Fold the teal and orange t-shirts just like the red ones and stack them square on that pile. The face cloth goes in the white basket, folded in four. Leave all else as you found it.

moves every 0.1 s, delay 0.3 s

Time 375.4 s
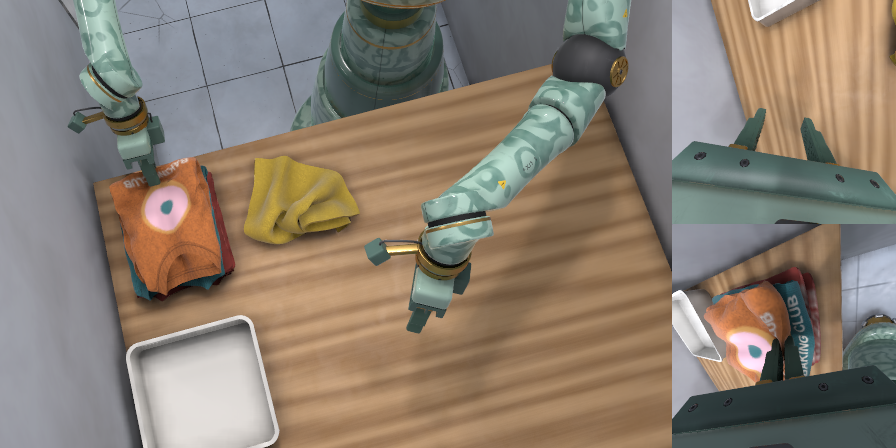C576 R422806348511588454477547585005e410725438 L531762283485591462520541589050e586721358

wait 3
R500500502500500500510
R499501503500500500527
R498501505
R498500507500500500505
R499495507
R499490506
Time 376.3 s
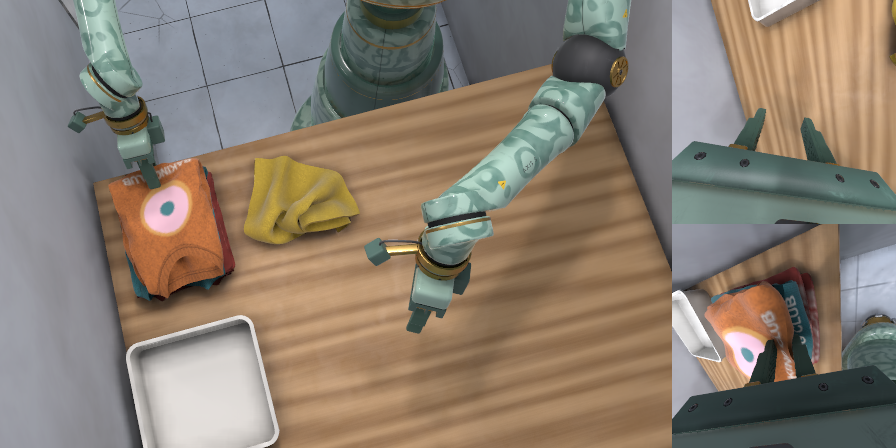C576 R422806348511588454477547585032e410725438 L531762283485591462520541589050e586721358

R499481504
R499473503500500500503
R500470501501500500500
R502471500502500500500
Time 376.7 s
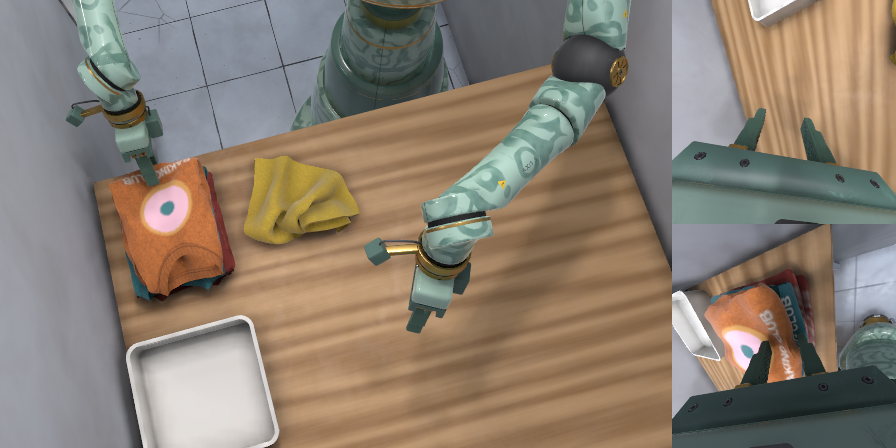C576 R422805350511588454477547585037e408723440 L531762283485591462520541589050e586721358

R504472498504500500500
R506472496505500500500
R507477495504500500500
R506482495503500500500
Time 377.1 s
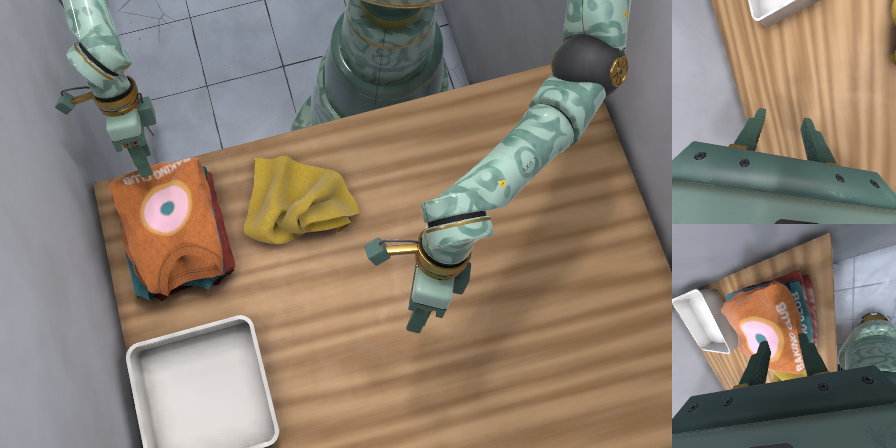C576 R421795351511589455477546586040e404718442 L531762283485591462520541589050e586721358

R503490497
hold
hold
hold
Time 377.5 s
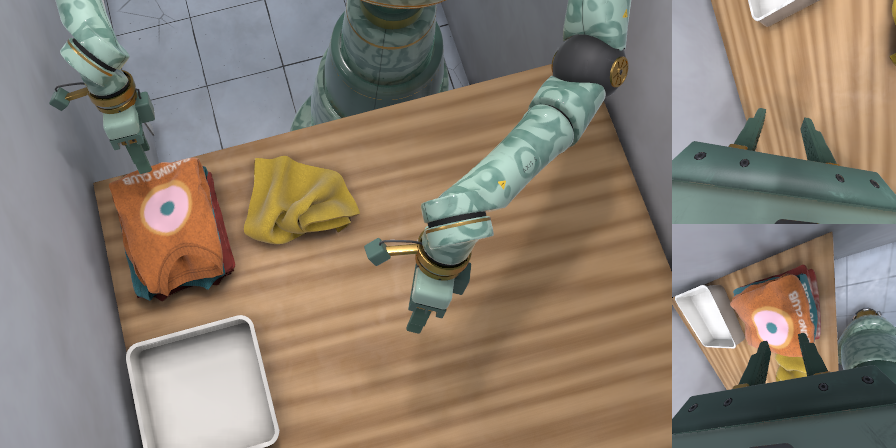C576 R424784349510591460477541588040e402714440 L531762283485591462520541589050e586721358

R501500500500496502503
R501501500500492503508
R500501499500488505500
R500502499500485506505
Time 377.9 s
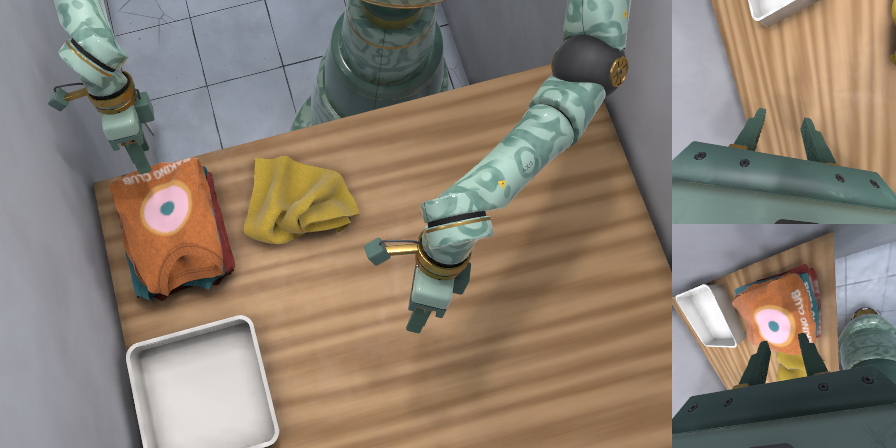C576 R424783349511591461477540588041e402714439 L531762283485591462520541589050e586721358

R501503499500483507500
R501503499500482507505
R500502498500482507500
R500503499500483508505
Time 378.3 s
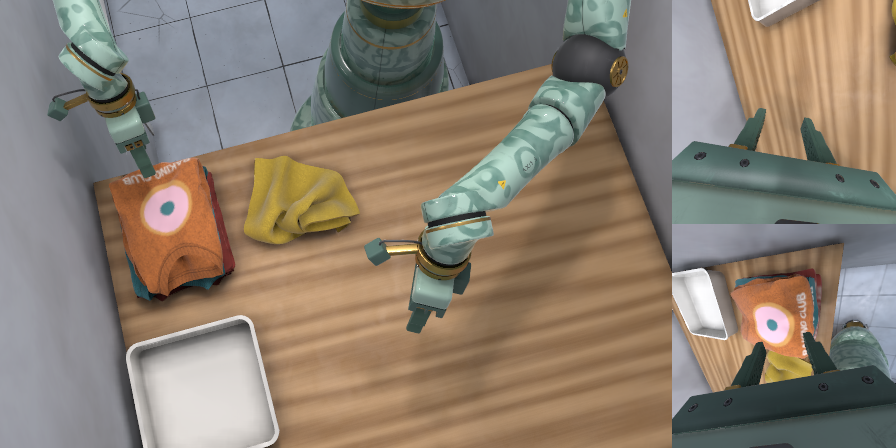C576 R424784349511592463458538582053e402714438 L531762283485591462520541589050e586721358

R500503499500483508500
R500503499500483507506
R500503499500483507500
R500504499500483507504
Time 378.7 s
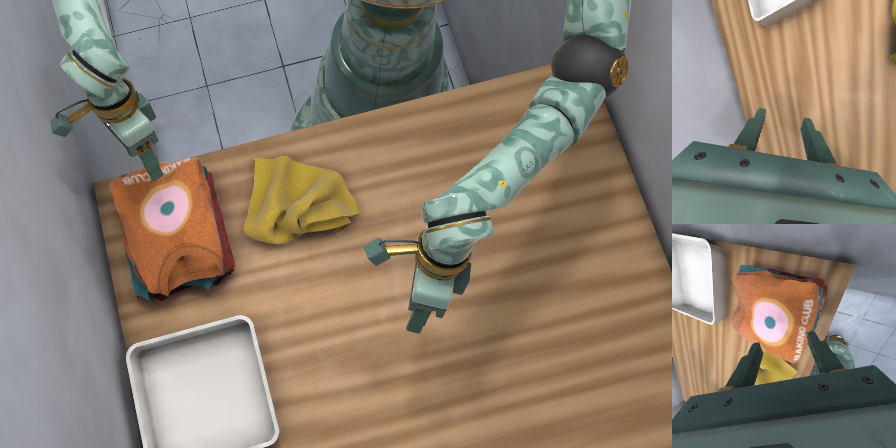C576 R424785348510593466435532569063e403715435 L531762283485591462520541589050e586721358

R500504499500482507500
R500504499500482506504
R500503499500483506500
R500503499500483506503
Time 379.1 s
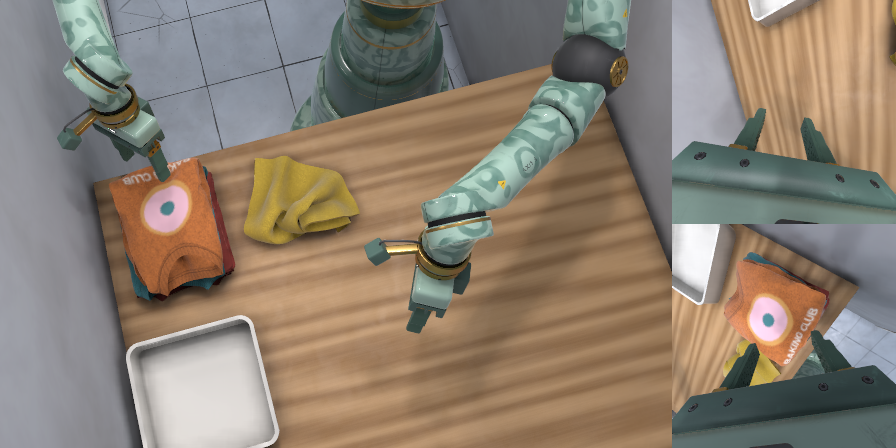C576 R424787347509594468417524549073e403715433 L531762283485591462520541589050e586721358

R500503499501482506500
R500504499501482506504
R500504499501482505500
R500505499500482505504
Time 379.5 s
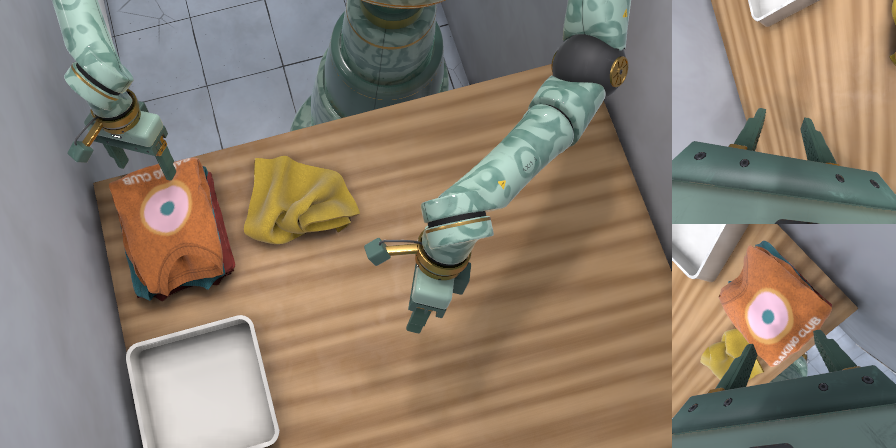C576 R424788347508595471405516526080e404715431 L531762283485591462520541589050e586721358

R499505499500482506500
R499506500501483506504
R500507500501483506500
R500508500500483505500
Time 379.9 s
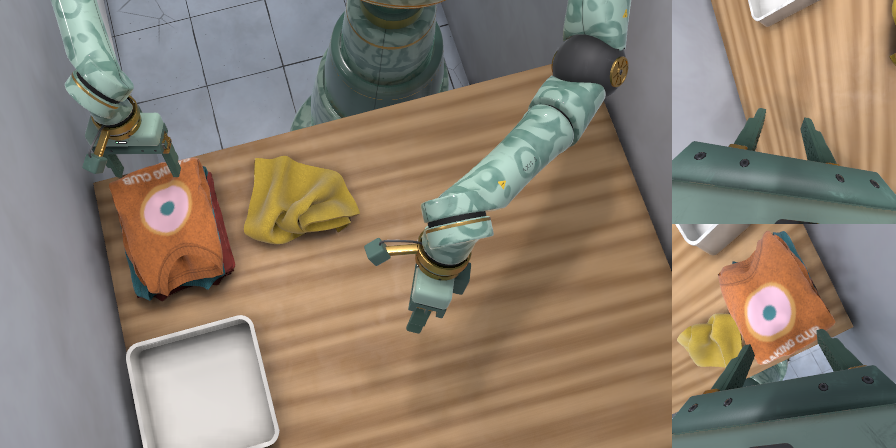C576 R424790346508596474400509501088e405716429 L531762283485591462520541589050e586721358

R500510500500488504500
R500513501500495502500
R500517501
R500519501
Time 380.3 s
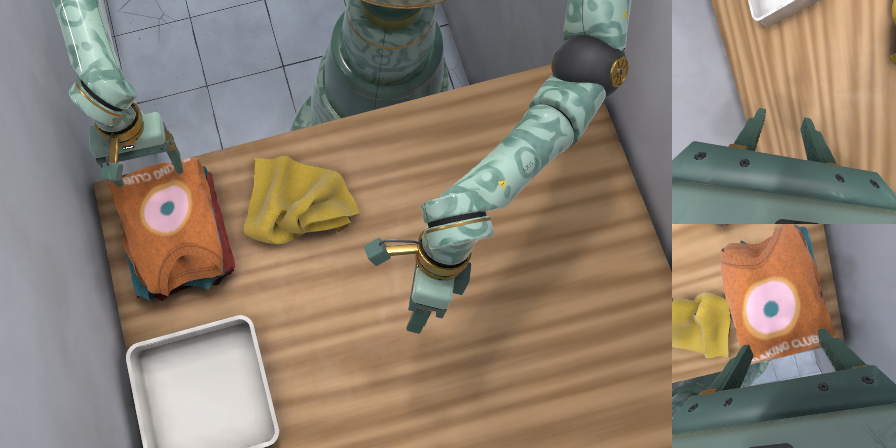C576 R424794346507597476403501476092e406717427 L531762283485591462520541589050e586721358

R500517500
R500513500
R500507500
hold
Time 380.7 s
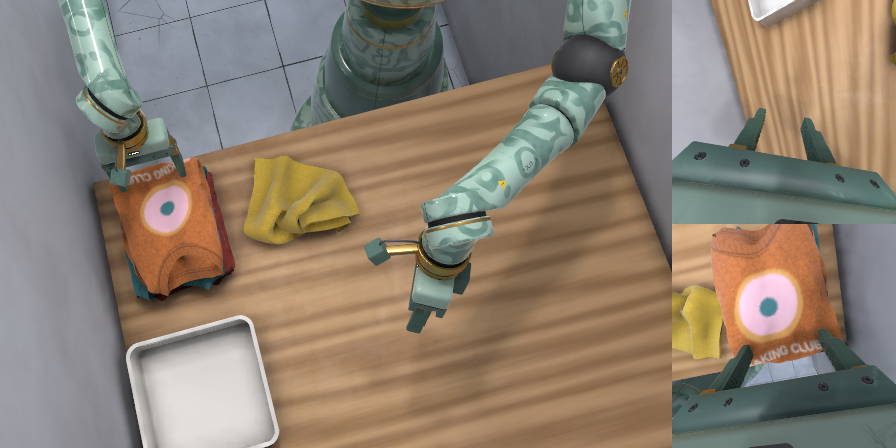C576 R424801346506597477403500474092e408720425 L531762283485591462520541589050e586721358

hold
hold
hold
R500500501
R500501501
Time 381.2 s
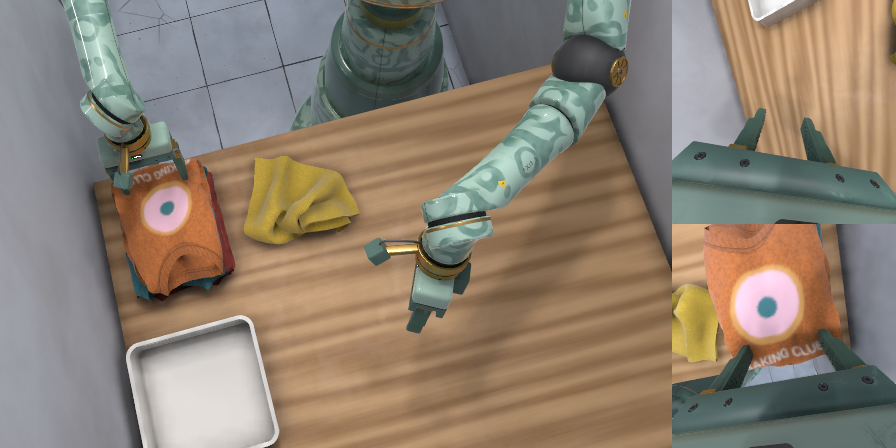C576 R424804346506597476403500475092e410721425 L531762283485591462520541589050e586721358

R500502500
R500502500
R500502500
R500502501
R501503501
hold
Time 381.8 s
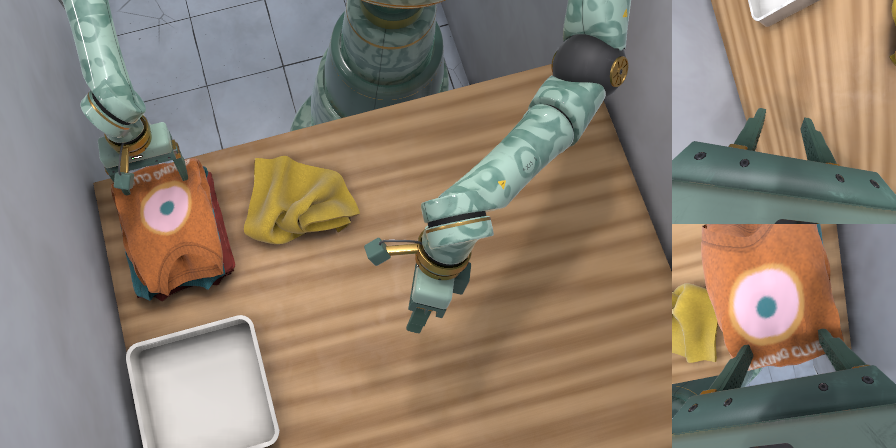C576 R424804346506597476403500475092e410722425 L531762283485591462520541589050e586721358

R500502500
R499502500
R500502500
R500502501
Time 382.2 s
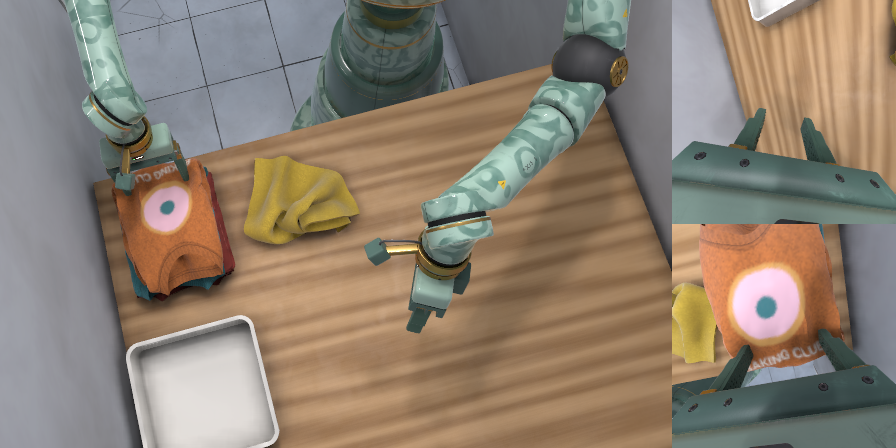C576 R424805346506597476403500475092e411722425 L531762283485591462520541589050e586721358

R500503501
hold
R501502500
R501502500
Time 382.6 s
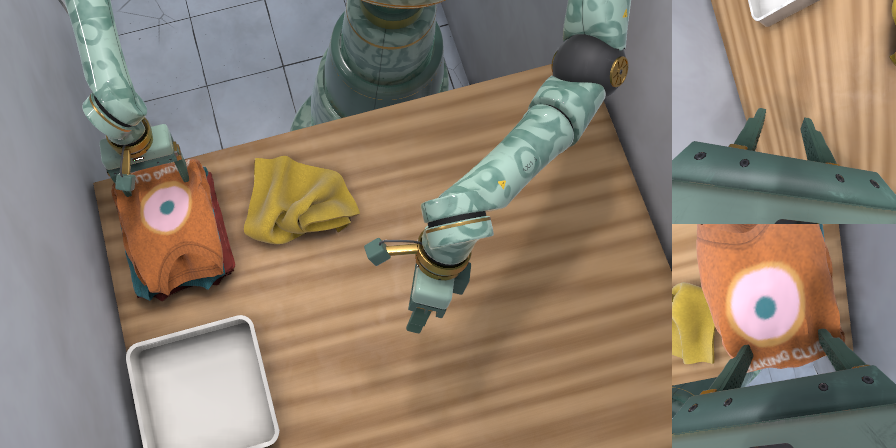C576 R424806346506597476403500475092e411722424 L531762283485591462520541589050e586721358

R500503500
R500502500
R500502500
hold
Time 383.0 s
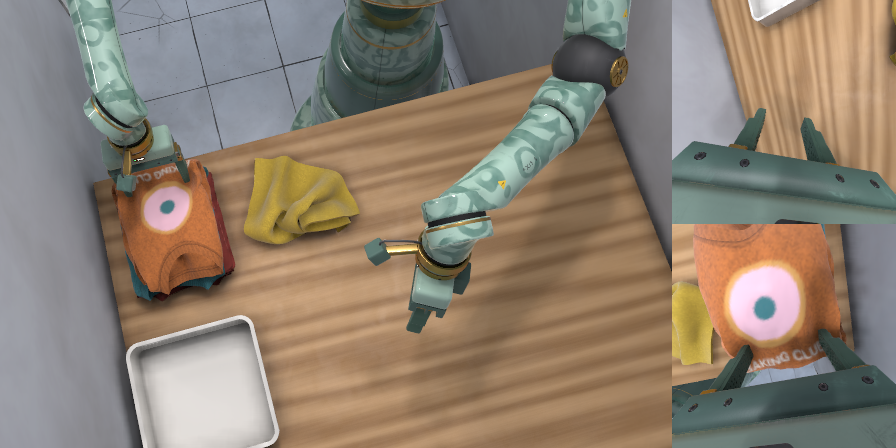C576 R424807346506597476403500475092e412723424 L531762283485591462520541589050e586721358

R500501501
hold
R500501500
R500501500500500500506
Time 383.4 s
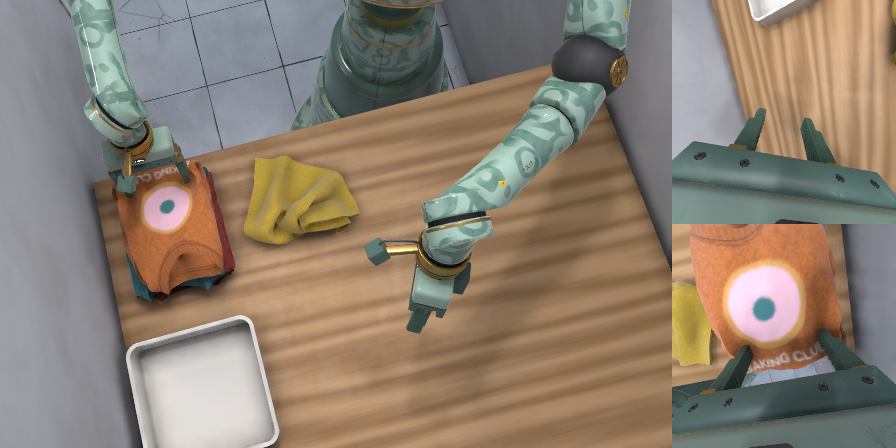C576 R424808346506597476403500475092e412723424 L531762283485591462520541589050e586721358

R501501500
R500501501500500500506
hold
R500501500500500500507
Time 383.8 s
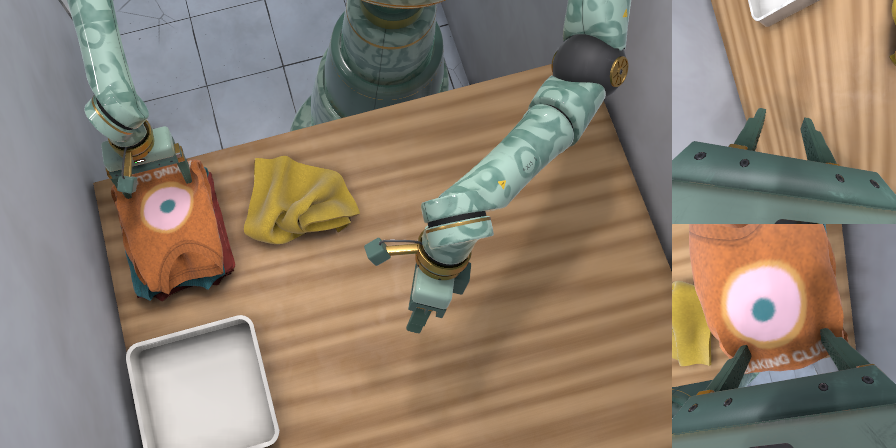C576 R424809346506597476403500475098e412723424 L531762283485591462520541589050e586721358

hold
R500501500
hold
R500501501
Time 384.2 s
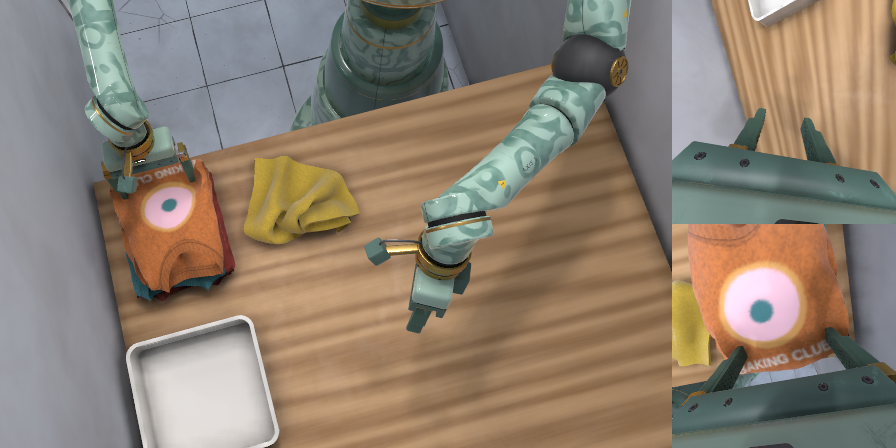C576 R424809346506597476403500475110e412724424 L531762283485591462520541589050e586721358

R500502500
hold
hold
hold
R500493501
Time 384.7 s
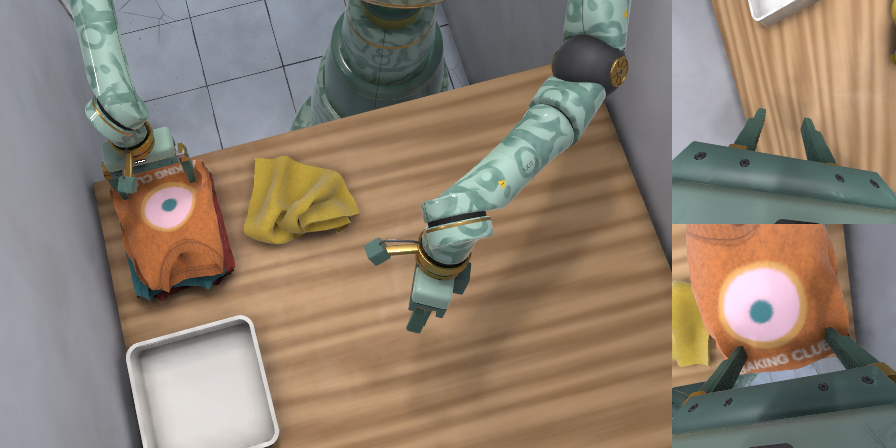C576 R424810346506597476403500475110e413724424 L531762283485591462520541589050e586721358

R501486501
R500480500
R502477497500500500490
R506476487499500500500
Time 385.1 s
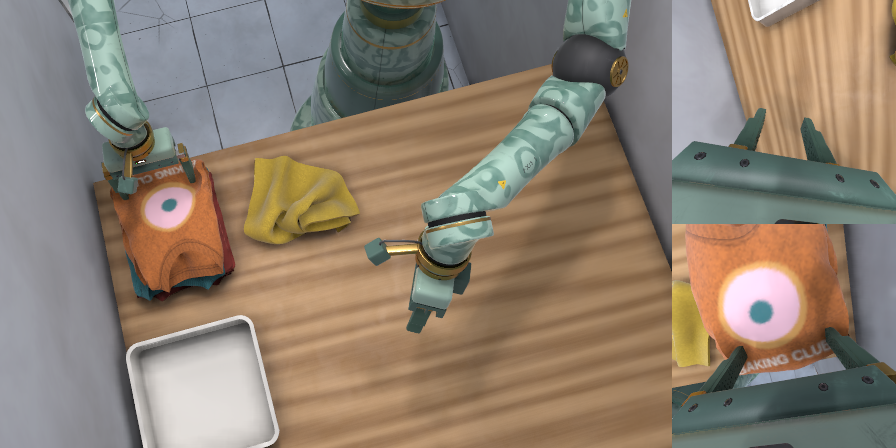C576 R424810346506597476403500475110e412724424 L531762283485591462520541589050e586721358

R512479475498500500485
R516486467498500499500
R516494465498500499493
R514501466
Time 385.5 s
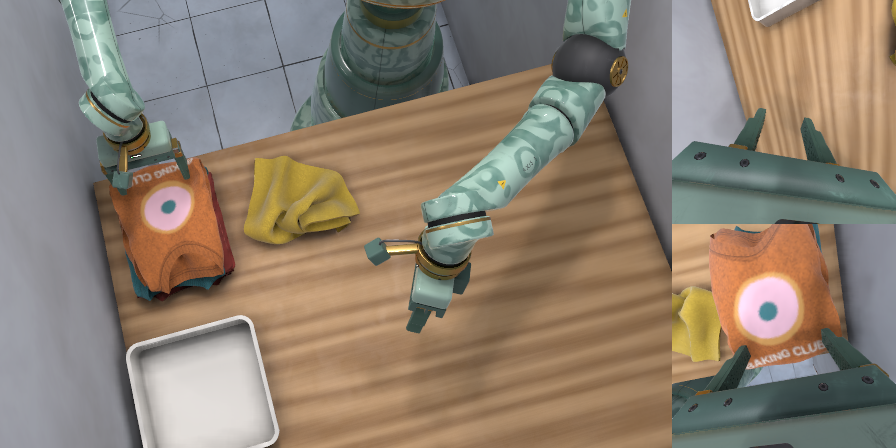C576 R425800344506597476403500475100e410720424 L531762283485591462520541589050e586721358

R512505470499500501497
R509507477
R506507484
R503504492500500500500
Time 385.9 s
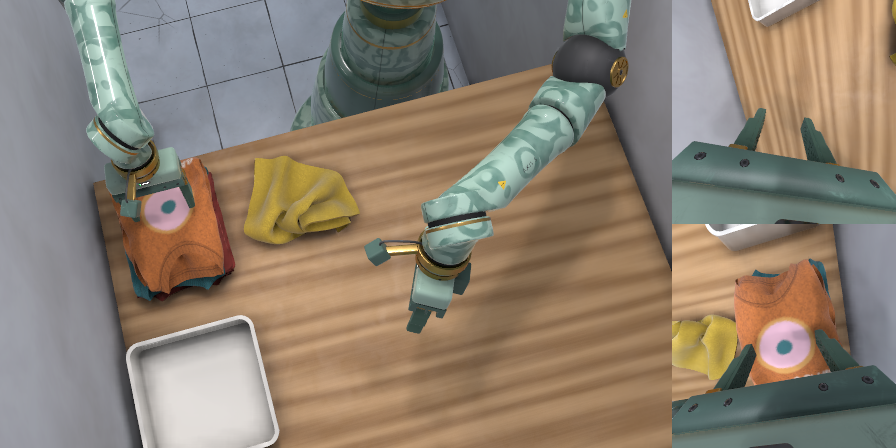C576 R430797332507596474403500475083e416722413 L531762283485591462520541589050e586721358

R501502498
hold
hold
R500503499
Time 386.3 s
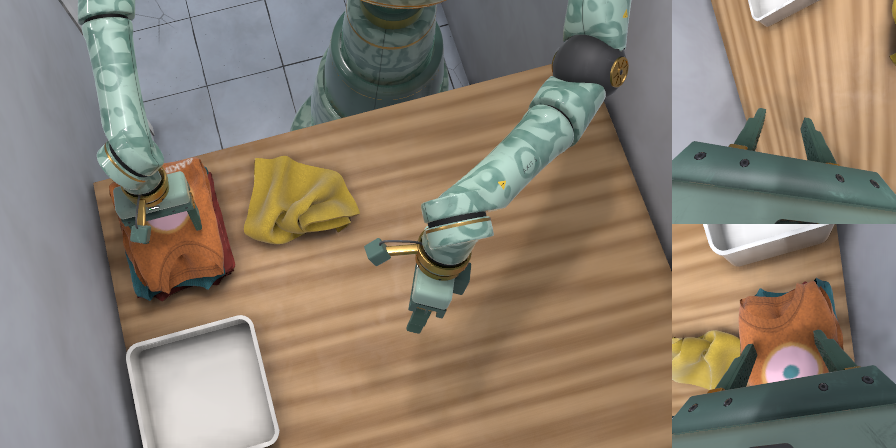C576 R433800323507596474403500474080e423723406 L531762283485591462520541589050e586721358

R500507498
R501510497
R501512497
R500513498
